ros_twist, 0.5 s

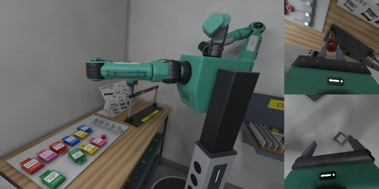R 362 -284 552, 25 -78 -57, 25 63 -74, 110. L 408 398 272, 0 0 -100, 88 -48 0, 29. Base. Camera -608 605 608, 91 -27 -31, -25 -96 9

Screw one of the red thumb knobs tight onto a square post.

right_twist: {linear: {x: 0.000, y: 0.000, z: 0.000}, angular: {x: 0.00, y: 0.00, z: 0.00}}
right_gripper: {position: 0.110}
left_twist: {linear: {x: 0.000, y: 0.001, z: 0.000}, angular: {x: 0.01, y: 0.01, z: -0.89}}
left_gripper: {position: 0.001}
cmd_vel: {linear: {x: 0.000, y: 0.000}, angular: {z: 0.000}}
